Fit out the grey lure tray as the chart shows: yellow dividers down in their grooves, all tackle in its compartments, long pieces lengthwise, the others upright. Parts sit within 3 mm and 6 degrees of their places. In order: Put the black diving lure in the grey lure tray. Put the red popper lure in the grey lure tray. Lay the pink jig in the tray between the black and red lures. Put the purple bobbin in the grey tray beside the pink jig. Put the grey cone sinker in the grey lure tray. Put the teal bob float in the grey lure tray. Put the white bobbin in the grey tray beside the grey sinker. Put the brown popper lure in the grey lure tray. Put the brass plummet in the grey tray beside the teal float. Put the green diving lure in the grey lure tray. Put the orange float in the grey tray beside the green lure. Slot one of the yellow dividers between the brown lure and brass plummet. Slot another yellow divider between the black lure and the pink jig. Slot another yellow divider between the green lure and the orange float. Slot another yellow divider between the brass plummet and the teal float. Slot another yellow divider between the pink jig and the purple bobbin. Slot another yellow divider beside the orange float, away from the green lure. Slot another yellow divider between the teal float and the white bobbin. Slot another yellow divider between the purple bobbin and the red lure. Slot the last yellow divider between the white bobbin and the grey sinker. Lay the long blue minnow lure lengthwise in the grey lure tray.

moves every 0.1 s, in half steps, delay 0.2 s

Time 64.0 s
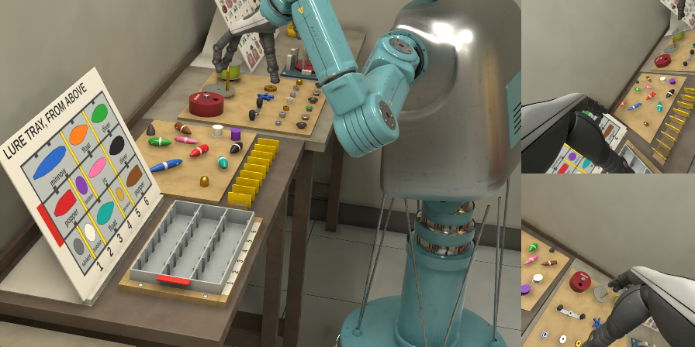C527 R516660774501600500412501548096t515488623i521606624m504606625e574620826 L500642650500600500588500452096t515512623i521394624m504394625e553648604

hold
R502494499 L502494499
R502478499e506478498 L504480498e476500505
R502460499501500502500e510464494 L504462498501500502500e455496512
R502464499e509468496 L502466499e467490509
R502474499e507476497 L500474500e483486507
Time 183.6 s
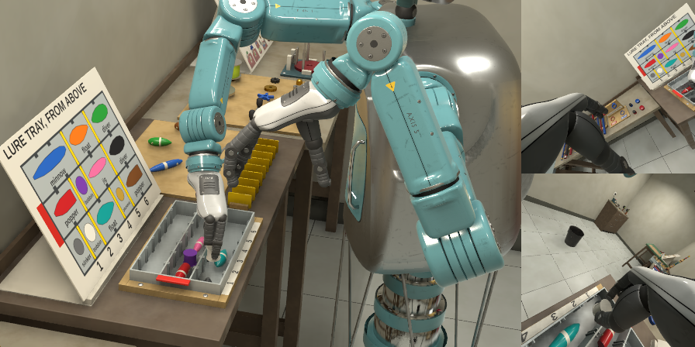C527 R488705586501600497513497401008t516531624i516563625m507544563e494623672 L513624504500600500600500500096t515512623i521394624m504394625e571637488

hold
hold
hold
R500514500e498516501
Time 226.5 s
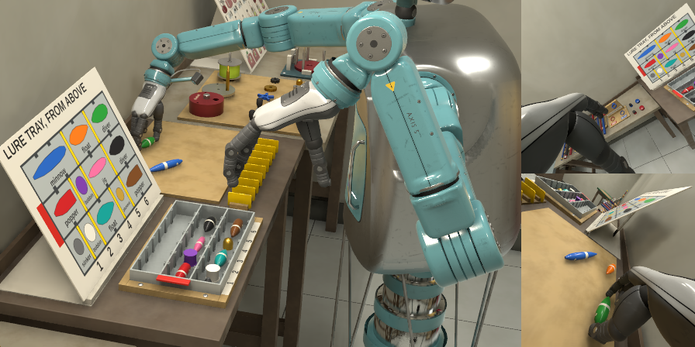C527 R441715720499600498452498412035t515512624i516580625m506544575e517646734 L513624504500600500600500500096t515512623i521394624m504394625e571637488

Rm500500497
Rt500509499i500493499m500500497
Rm500500497
Ri501492499m500500497
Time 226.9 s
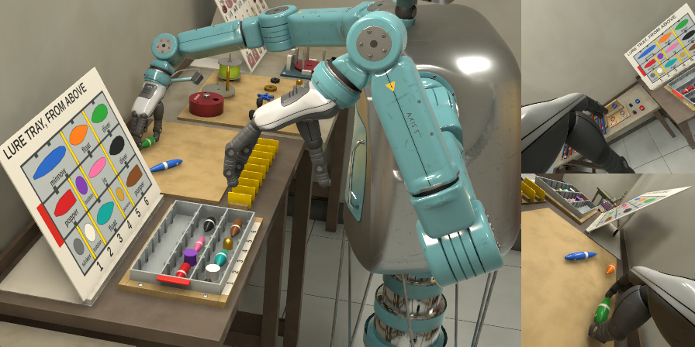C527 R441715720499600498452498412034t515512625i515579626m506544572e517646734 L513624504500600500600500500096t515512623i521394624m504394625e571637488

Rm500500497
hold
R500494500m500500497
R500482500
R503464492m500500497
R511448480e521464530
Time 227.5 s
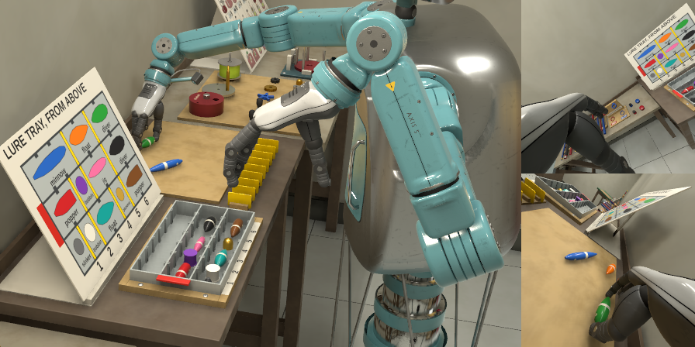C527 R441715720499600498452498412034t515512624i515579625m506544567e517646734 L513624504500600500600500500096t515512623i521394624m504394625e571637488

R527450456500498500500
R545468430499494498500
R556486410499490498500
R557496403500490500500
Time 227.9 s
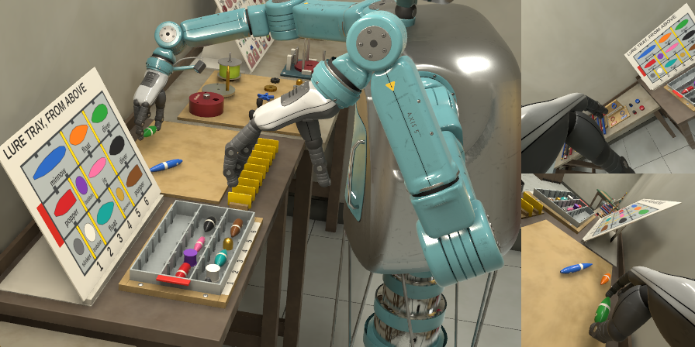C527 R444706715499600498453498412034t515512624i515579625m506544564e521640740 L513624504500600500600500500096t515512623i521394624m504394625e571637488

R557498401498490501500e513488512
R551500399497488499500e501490502
R546500397497488499500e489492494
R540500393500490500500e479498485
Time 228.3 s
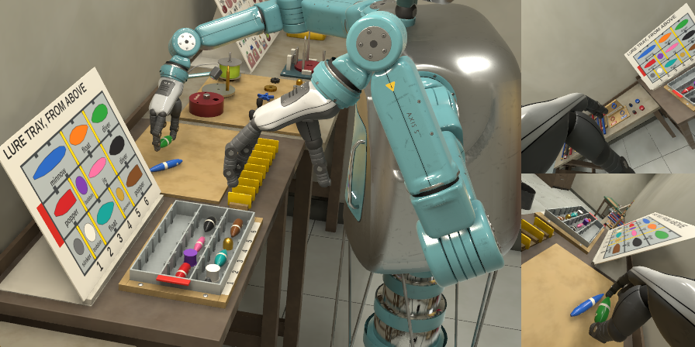C527 R456704695499600499459498409034t515512624i515579625m506544564e527637745 L513624504500600500600500500096t515512623i521394624m504394625e571637488

R533498391500490500500e469500476
R527498392498488501500e458502465
R522500390497488499500e452502457
R517500389500490500500e448502448
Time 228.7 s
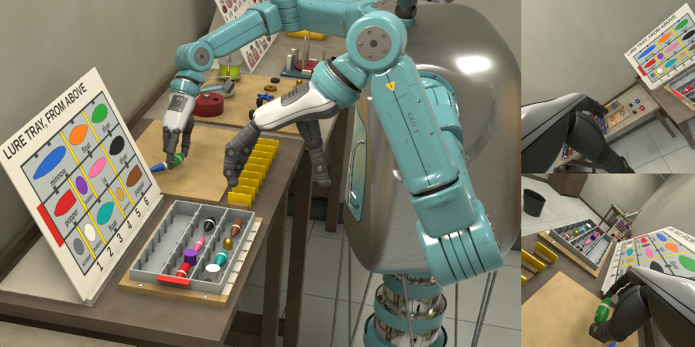C527 R464704673499600499466499406034t515512624i515579625m506544564e522636742 L513624504500600500600500500096t515512623i521394624m504394625e571637488

R515500388500490500500e444502438
R512500387498490501500e446504431
R510504399498490501500e453506433
R508508415
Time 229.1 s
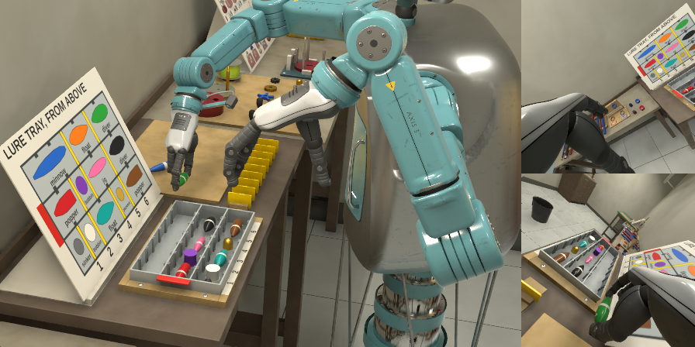C527 R468704649500600498474498404034t515512624i515579625m506544564e511637731 L513624504500600500600500500096t515512623i521394624m504394625e571637488

R507510439500496500500
R505512464
R502510484
R500506494
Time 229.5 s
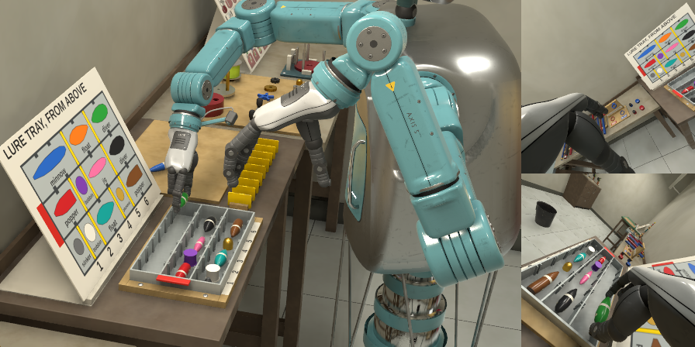C527 R470706631500600498479498402034t515512624i515579625m506544564e503638718 L513624504500600500600500500096t515512623i521394624m504394625e571637488

hold
R500500500
hold
hold
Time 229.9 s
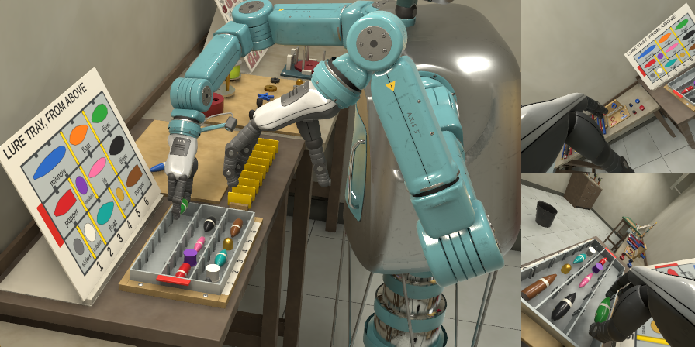C527 R470707629500600498479498402034t515512624i515579625m506544564e502639716 L513624504500600500600500500096t515512623i521394624m504394625e571637488

Rt501507499i500492499m500501500
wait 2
R500512500
R500526500
R500538500
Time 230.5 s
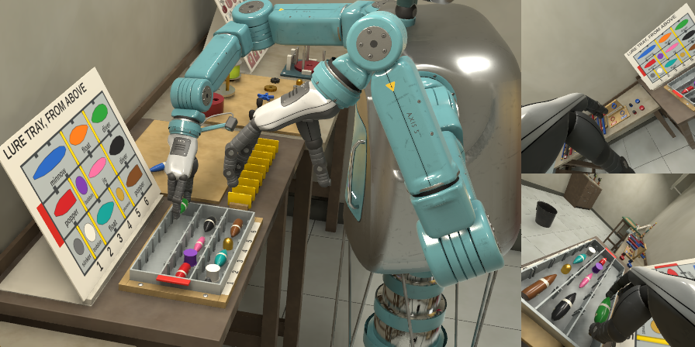C527 R470707629500600498479498402034t515512624i515579625m506545564e502639716 L513624504500600500600500500096t515512623i521394624m504394625e571637488

R499540498
R499532498
R500522500
hold
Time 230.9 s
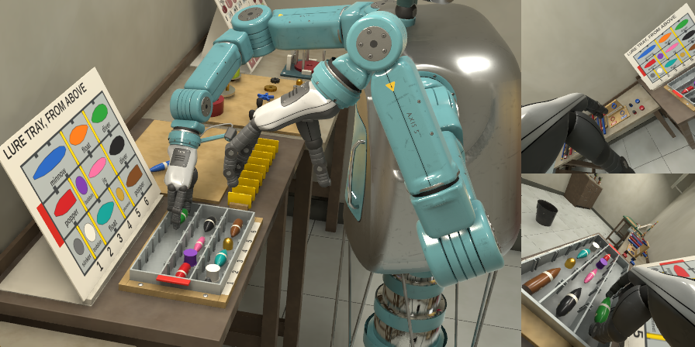C527 R470714629500600498479498402034t515512624i515579625m506545564e502643715 L513624504500600500600500500096t515512623i521394624m504394625e571637488

R500504500
hold
hold
Rt500504500i500496500
Rt500501500i500500501
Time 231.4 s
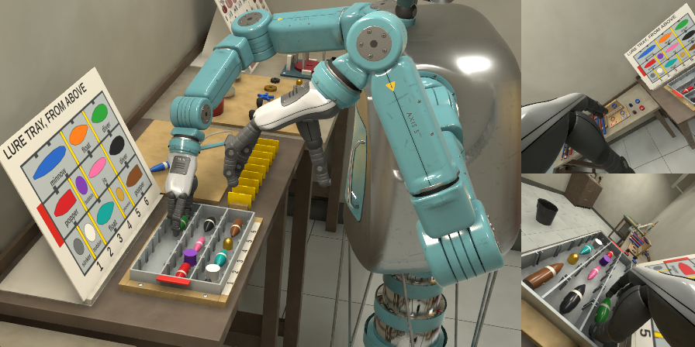C527 R470717629500600498479498402034t515512624i515578625m506545564e503645714 L513624504500600500600500500096t515512623i521394624m504394625e571637488

Rt500499500i500501500
Rt500498500i500501500
Rt500497500i500502499
hold
Ri500503500m500500501
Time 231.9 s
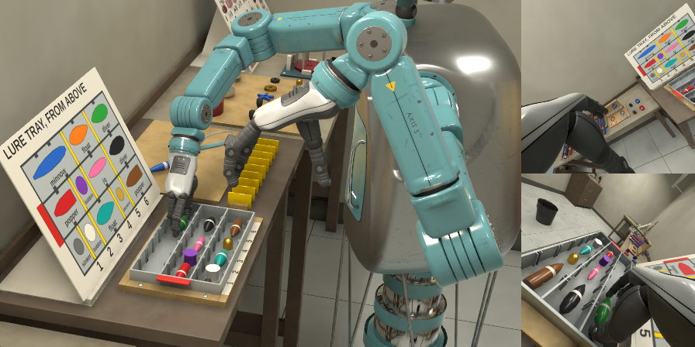C527 R470717629500600498479498402037t515510624i515580625m506545564e503645714 L513624504500600500600500500096t515512623i521394624m504394625e571637488

Rt500501500m500499505
R499498498506500498500m500499507
R498494496518500497500m500499507
R498490494528500495500m500500505e474466457
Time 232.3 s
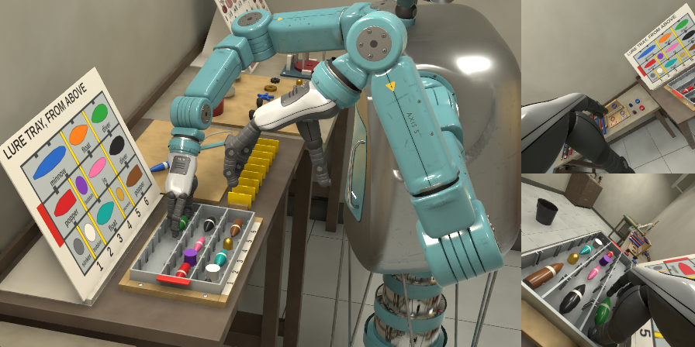C527 R470717629500600498479498402040t515509624i515583625m506544566e503645714 L513624504500600500600500500096t515512623i521394624m504394625e571637488

R500490494532500493500m500500503e472462449
R498490494532500493500
R497492493532500493500m500500501
R499492492532502493500
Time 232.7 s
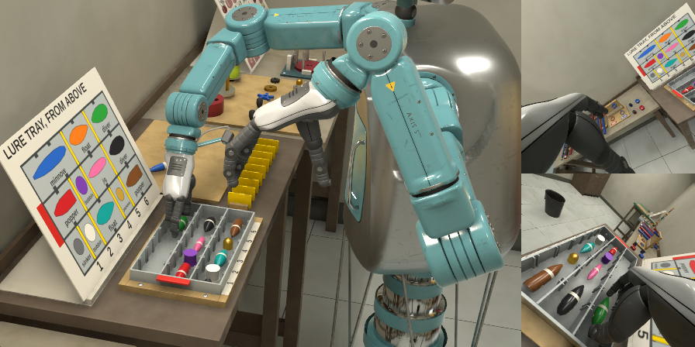C527 R470715628503599515479516403038t515510624i515584625m506543573e498640707 L513624504500600500600500500096t515512623i521394624m504394625e571637488

R498492490532502493500
R498494496524500495500
R499496503512500497500
R502498510
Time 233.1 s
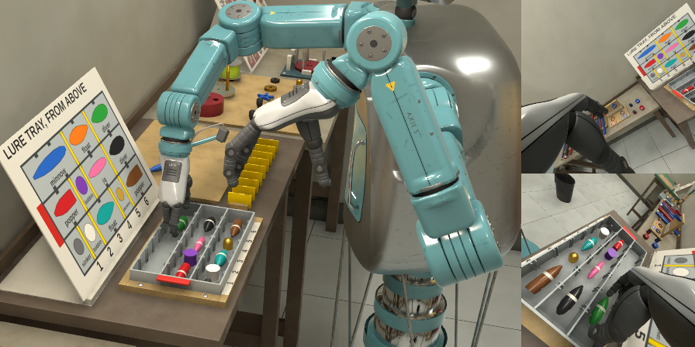C527 R470713628508592538480539410038t515510624i515584625m506543574e494635694 L513624504500600500600500500096t515512623i521394624m504394625e571637488

R503500512
R502502510
R502500510
R501500508
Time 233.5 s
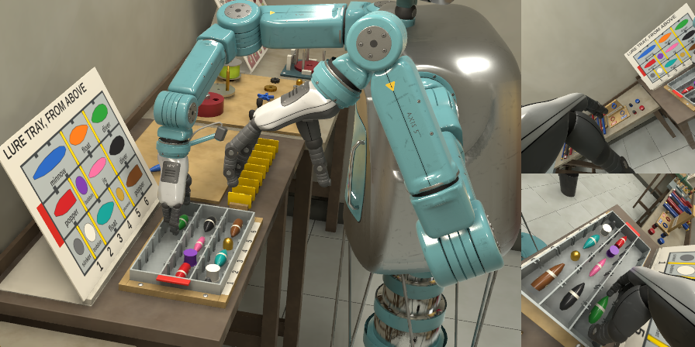C527 R470713629510590542480543412038t515510624i515584625m506543574e494634693 L513624504500600500600500500096t515512623i521394624m504394625e571637488

hold
R501500502
hold
hold
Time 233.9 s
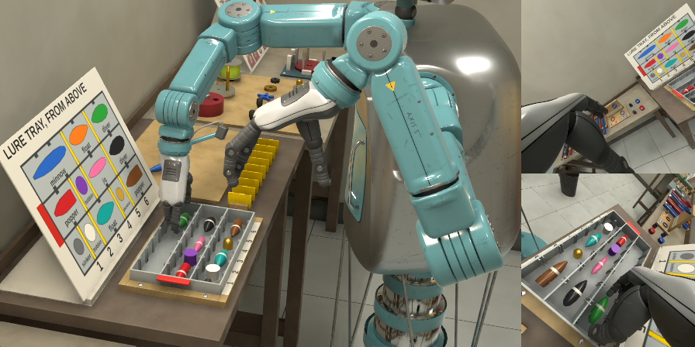C527 R470713631510590542481543412038t515510624i515584625m506543574e494634694 L513624504500600500600500500096t515512623i521394624m504394625e571637488

hold
R503500503
R504500505
R502500506
hold
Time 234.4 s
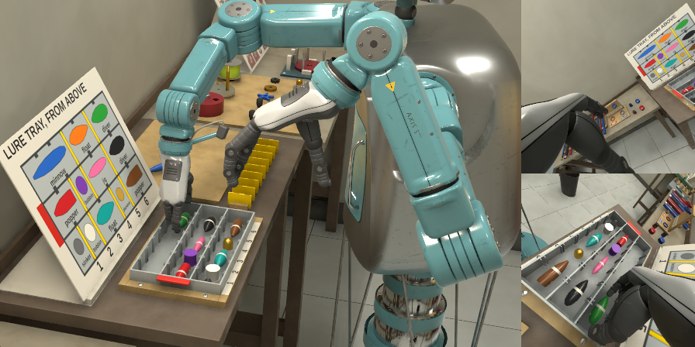C527 R471713631510590542481543412038t515510624i515584625m506543574e494634695 L513624504500600500600500500096t515512623i521394624m504394625e571637488

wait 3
R499500498
R498496494
R500484496
R501470502t500497500i501503500
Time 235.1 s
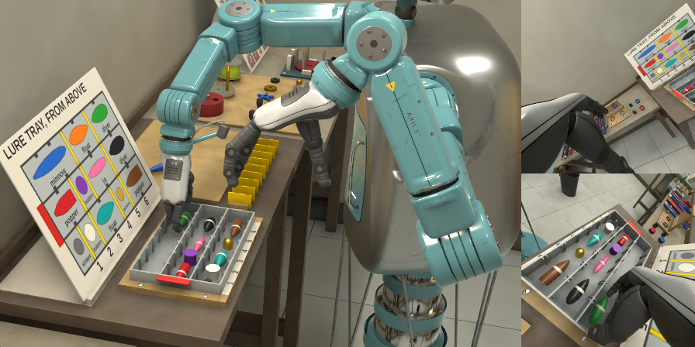C527 R471713632510590542481543412038t515510624i515584625m506543574e495634695 L513624504500600500600500500096t515512623i521394624m504394625e571637488

R502456516t500494500i501506500
R508448536498500501500i500506500e507462543
R515460567494506500500e519466579
R519480594488510503500e536482609
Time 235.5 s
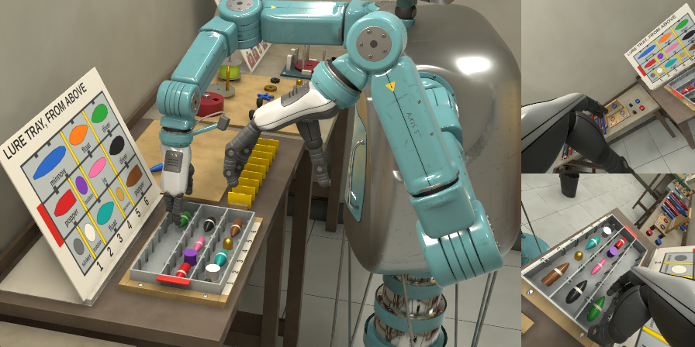C527 R471707633509590542481543412042t515507624i515587625m506543574e495631697 L513624504500600500600500500096t515512623i521394624m504394625e571637488

R520494606486514503500e552496621
R519498609484514504500e564502619
R514500609484514504500e574506612
R504500609484514504500e580508599
